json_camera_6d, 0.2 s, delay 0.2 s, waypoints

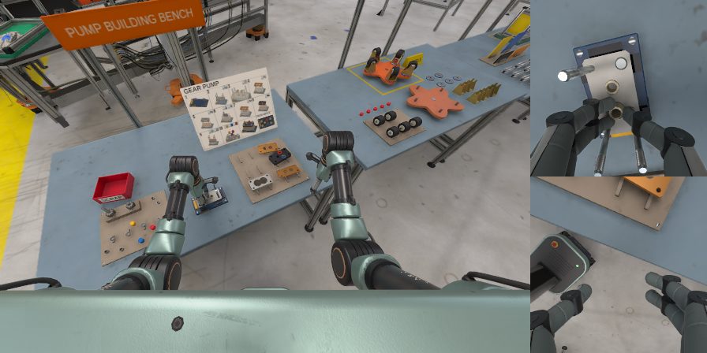R 209 32 766, 0 55 83, 63 -65 43, 63, tips 0 -40 145, 12 39 147, -12 40 146. L -255 89 827, 0 52 86, 19 84 -51, 7, tips 0 12 145, 12 -12 146, -12 -11 146. Base. Head 0 56. Camera 777, 0 -55 -83
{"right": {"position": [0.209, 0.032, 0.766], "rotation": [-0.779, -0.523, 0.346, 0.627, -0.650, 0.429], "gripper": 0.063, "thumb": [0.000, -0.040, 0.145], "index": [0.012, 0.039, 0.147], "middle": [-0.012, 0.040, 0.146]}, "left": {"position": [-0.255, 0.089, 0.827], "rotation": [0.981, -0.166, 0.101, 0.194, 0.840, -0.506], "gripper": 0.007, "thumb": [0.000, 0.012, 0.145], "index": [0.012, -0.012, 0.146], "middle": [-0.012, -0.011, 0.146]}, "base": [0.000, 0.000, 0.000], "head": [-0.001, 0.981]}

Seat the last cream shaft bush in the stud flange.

{"right": {"position": [0.209, 0.032, 0.766], "rotation": [-0.779, -0.529, 0.337, 0.627, -0.655, 0.422], "gripper": 0.063, "thumb": [0.000, -0.041, 0.145], "index": [0.012, 0.040, 0.147], "middle": [-0.012, 0.040, 0.147]}, "left": {"position": [-0.255, 0.090, 0.828], "rotation": [0.981, -0.167, 0.100, 0.195, 0.844, -0.500], "gripper": 0.013, "thumb": [0.000, 0.015, 0.145], "index": [0.012, -0.015, 0.147], "middle": [-0.012, -0.014, 0.146]}, "base": [0.000, 0.000, 0.001], "head": [0.002, 0.981]}
